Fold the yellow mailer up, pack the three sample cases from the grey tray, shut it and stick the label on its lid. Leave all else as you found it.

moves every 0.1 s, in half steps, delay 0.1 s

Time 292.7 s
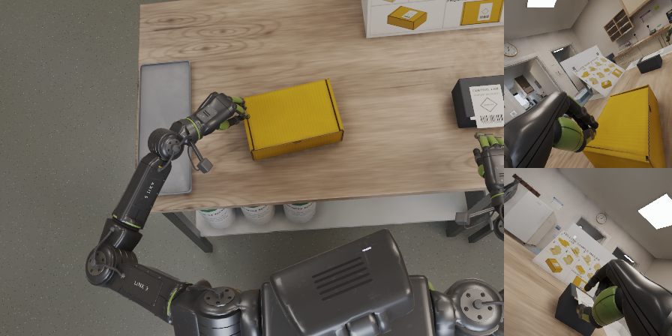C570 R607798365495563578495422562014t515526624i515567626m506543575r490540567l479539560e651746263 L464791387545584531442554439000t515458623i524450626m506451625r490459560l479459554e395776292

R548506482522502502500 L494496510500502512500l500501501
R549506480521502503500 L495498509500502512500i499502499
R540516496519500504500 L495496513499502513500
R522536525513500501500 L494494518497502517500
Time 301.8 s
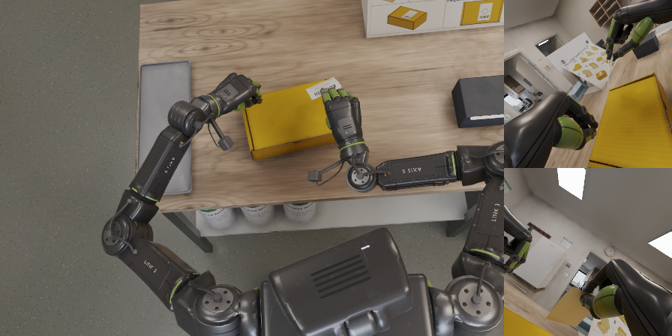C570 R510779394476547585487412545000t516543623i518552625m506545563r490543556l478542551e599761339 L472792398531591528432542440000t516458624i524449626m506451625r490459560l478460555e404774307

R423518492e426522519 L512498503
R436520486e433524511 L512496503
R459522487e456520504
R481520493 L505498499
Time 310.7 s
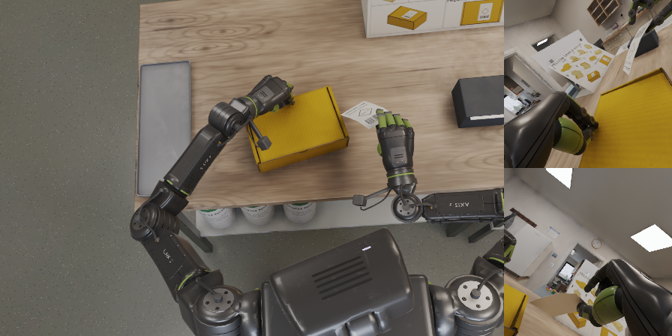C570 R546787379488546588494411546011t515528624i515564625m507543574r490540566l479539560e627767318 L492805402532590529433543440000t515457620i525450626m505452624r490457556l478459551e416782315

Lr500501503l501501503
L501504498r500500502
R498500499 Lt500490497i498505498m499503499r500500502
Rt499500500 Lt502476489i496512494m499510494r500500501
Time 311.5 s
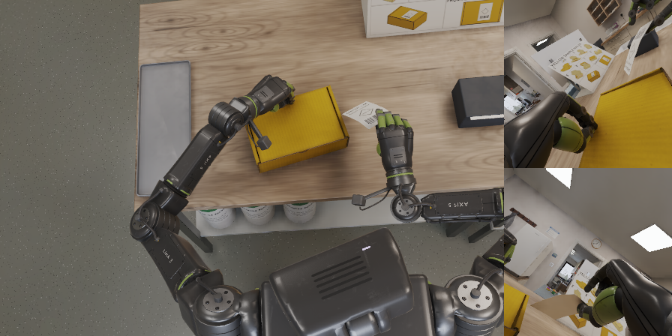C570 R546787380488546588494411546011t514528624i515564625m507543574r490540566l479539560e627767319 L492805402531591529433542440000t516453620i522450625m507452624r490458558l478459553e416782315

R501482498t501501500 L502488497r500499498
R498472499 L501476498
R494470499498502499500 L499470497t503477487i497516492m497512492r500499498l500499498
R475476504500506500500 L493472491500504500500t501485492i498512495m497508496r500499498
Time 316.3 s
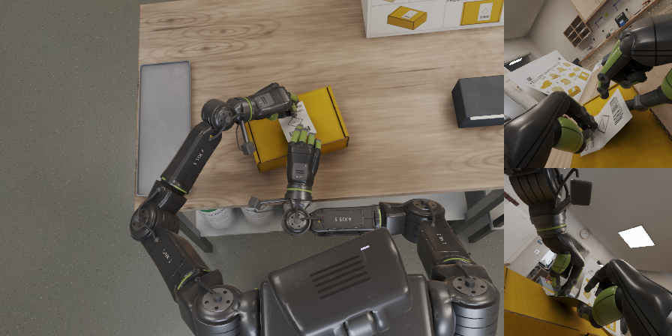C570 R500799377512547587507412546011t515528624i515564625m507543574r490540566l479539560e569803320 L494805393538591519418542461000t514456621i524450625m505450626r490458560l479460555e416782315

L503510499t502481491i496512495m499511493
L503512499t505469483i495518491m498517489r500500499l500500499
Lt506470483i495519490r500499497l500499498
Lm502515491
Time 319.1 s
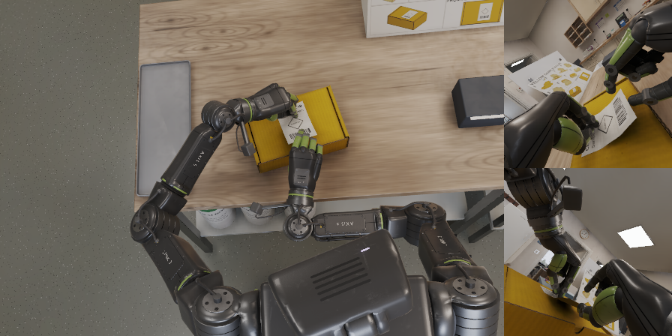C570 R501799373512547588507412546010t515528624i515564625m507543574r490540566l479539560e570804319 L494805394538590520418543462000t515454619i526449626m504453623r490458560l479459554e416783314

R504498493e501512487
R505498491e500512484
R505500491e501510487 Li500501500
R502500492
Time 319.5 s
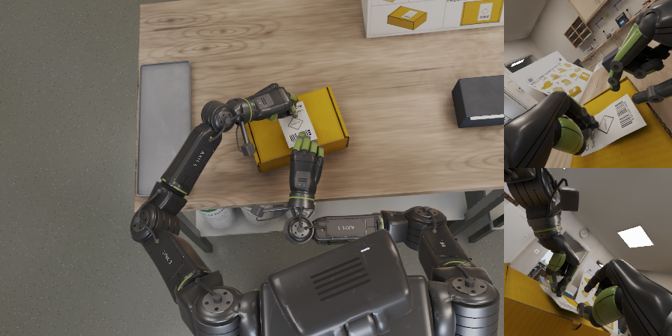C570 R501800372512547587507412546010t515529624i515564625m507543574r490540566l479539560e570807316 L494805394538590520418543462000t515454619i526449626m504453623r490458560l479459554e416783314

hold
R502498497 Li499501500
hold
Lm500496503
Lt497505501
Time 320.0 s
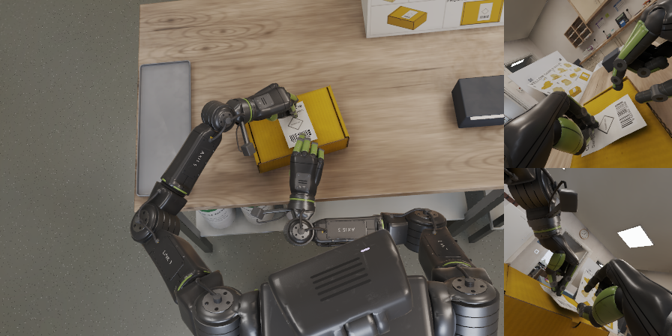C570 R501800371512547588507412546010t515529624i515564625m507543574r490540566l479539560e570807316 L494805394538590520418543462000t515454619i525449626m504453623r490458560l479459554e416783314

R503498499
R504496498t500493500i500507500
R509488489t500487500i500513500 L503510495t497505502
R520476482 L503502495i500501500
R544464480e535512481 L503492495
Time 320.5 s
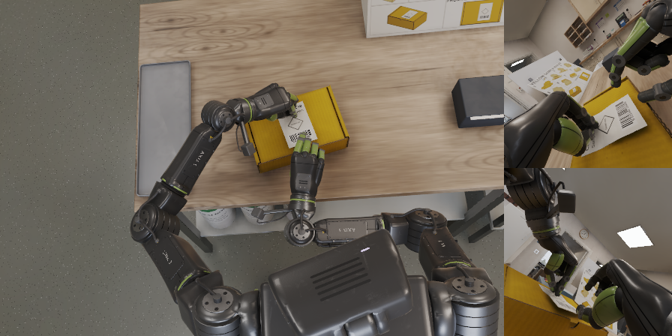C570 R502798369512547587506412546024t515520624i515574625m507543574r490540566l479539560e572807315 L494805394538590519418543461000t515456619i525450626m504452623r490458560l479459554e416783315

R570458484e557512478 L505484496t498504501
R587464494500496500500e585496490 L506478494
R594474507500490500500e606480498 L505478491t501487495i497507497m499507496r500501501l500500501
R595482517502488501500e617468495 L505484487t500507503i500498501m501499501r500502506l500501505
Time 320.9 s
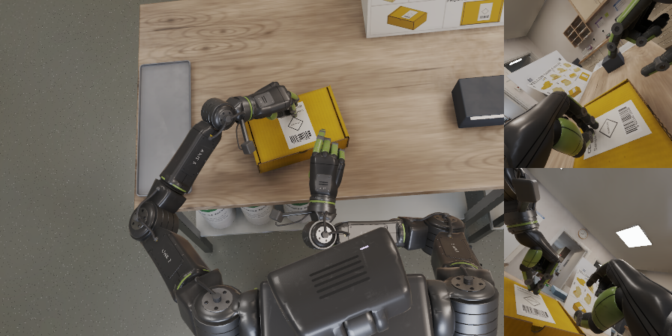C570 R518790367510547588505412547030t515516624i515577625m507543574r490540566l479539560e590807312 L494802393538591518418542461000t513459620i525451625m504449626r490458560l479459554e415781315

R594484518502488501500e621458488 L506490482i500497501r500501506
R594484518500486500500e623446477 L505496480t500508503m502498501
R595484519500486500500e623434468 L506498478t500502501
R595484519500486500500e617424460 L507498476t501500501
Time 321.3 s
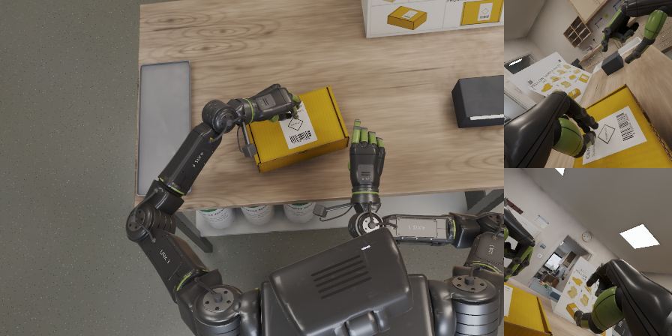C570 R538787372501547588500412547030t515516624i515577625m507543574r490540566l479539560e617795308 L495801390538591518418542461000t513465623i524451625m505448626r490460566l478461559e413781313

R590486516500486500500e603422452 L505498480m501500500
R555490509e562448469 L503498488t501499501m501501500
R516496500 Lt501498500i500499500
Lt502493497i499503498m500505497r500500499
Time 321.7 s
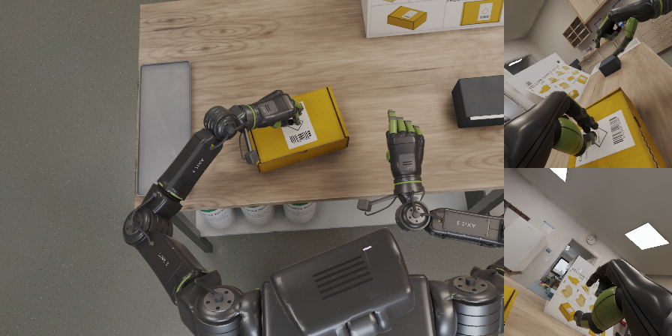C570 R553785375494547588497412547030t515516624i515577625m507543574r490540566l479539560e631784301 L496801386537591518418542461000t514464624i524451625m506449626r490460566l478460559e412781312

Lt504478491i497510495m499512493r500500497l501500498
Lt505467483i495514492m498517489
R501498498 Lt504474488i497509495m499511493r500500497l501499497
L504500493t503485493i498505497m500506496r500500497
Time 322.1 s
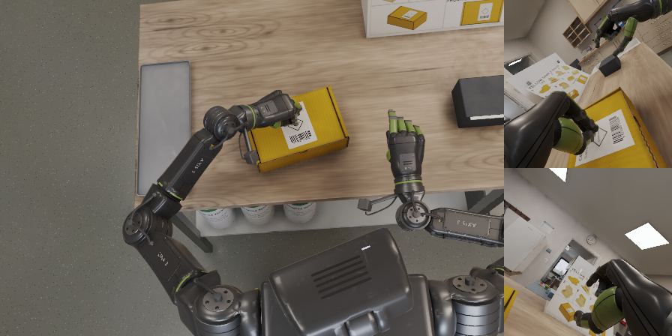C570 R552785375494547588497412547030t515516624i515577625m507543574r490540566l479539560e631784301 L496801386538591518418542461000t515457621i524455624m505454623r490460563l479460557e412781312

L505504487501498498500t501494497i498501499m499502499r500500497l500500498
L505510487t500503501i498498501m499498501r500500497l500500498
L502514492t500505501i499498501m501497501l500500498
L502514497r500499498l500499498
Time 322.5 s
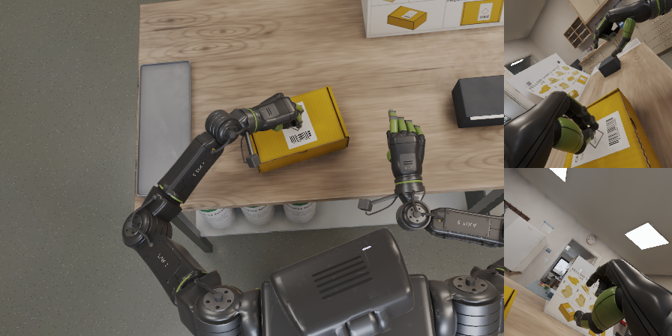C570 R553785375494547588497412547030t515516624i515577625m507543574r490540566l479539560e631784301 L497803385538591519419543461000t515459622i524451625m505452624r490460560l479460554e412782311

L501512498
L501510498r500499500l501500500
L499508497t501487496i498507497m499506497r500500501l501501501
L499510497t503475488i495514493m498513492r500499501
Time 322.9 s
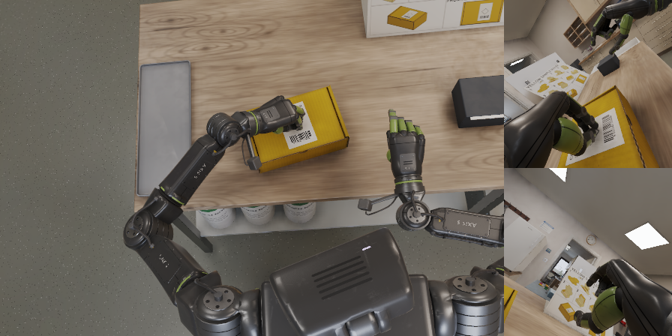C570 R553785375494547588497412547030t515516624i515577625m507543574r490540566l479539560e631784302 L497805385538590519419543461000t515460621i524451625m506451624r490459559l479459553e412783310

L501512498t504469483i495517491m499516490r500499499l500500499
L501512498r500499498
Lr500499497l500499498
Li496518491
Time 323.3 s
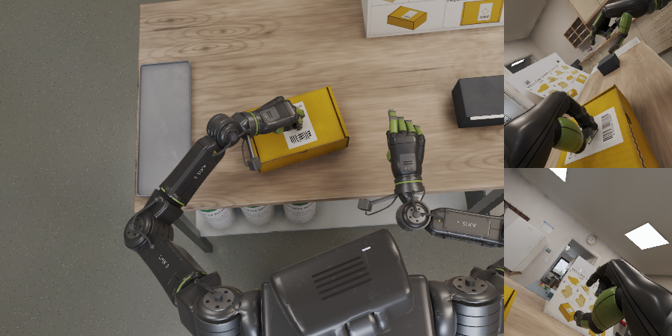C570 R553785375494547588497412547030t515516624i515577625m507543574r490540566l479539560e631784302 L497806385539590520419543461000t515454620i521451625m506453623r490458558l479459553e412784310

Lt505473485i497519490r499499498l500499499
hold
L499504497
L500494496
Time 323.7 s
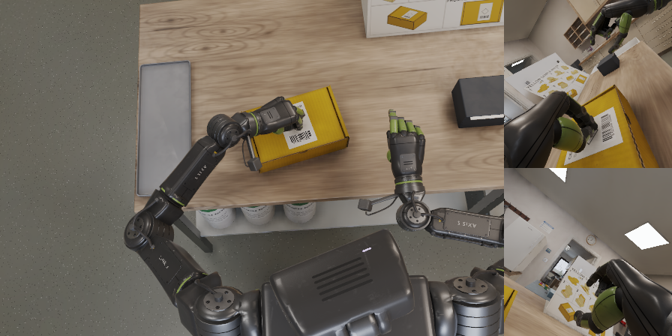C570 R553785375494547588497412547030t515516624i515577625m507543574r490540566l479539560e631784302 L497806385538590520419543461000t515454620i523451625m506453623r490457556l478458551e412784310

L502484489t503480489i497514493m498511494r500499498l500499498
L506476478t502488494i498509496m499507497
L509480466t501496497i501506498m498503499r500499498
L511494458t499504500i503503499m499498501r500499498l500499498
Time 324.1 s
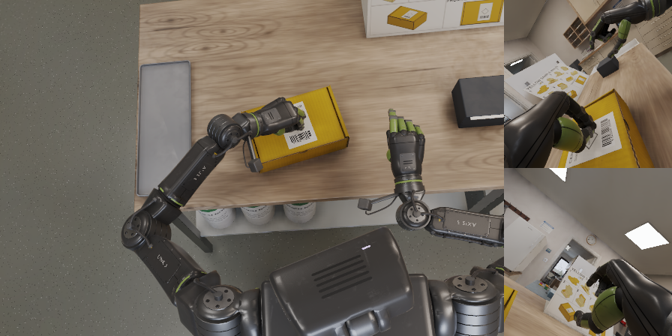C570 R553785375494547588497412547030t515516624i515577625m507543574r490540566l479539560e631784301 L498802381538590519419543461000t515454620i523450625m504454623r490456554l478457549e410782309

L510506464t499508502i501499501m501496502r500499500l500501500
L506512482r500501503l501502503
L502512497r500502504l501502504
L500510500t500496498i499504499m499502499r500502505l501501504
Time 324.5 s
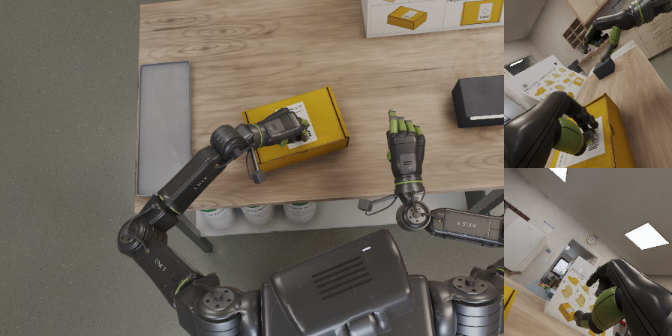C570 R553785375494547588497412547030t515516624i515577625m507543574r490540566l479539560e631784301 L500805376538591519419543460000t514462622i524449626m505450625r490457557l478459551e409783307

L499508497t502480491i497511495m499510494
L499508497t504469483i495517491m499516489r500500501l501500501
L499506497t504474486i495514492m501513491r500499497l500499498
L499510497t502486493i497509496m501508496r500499497
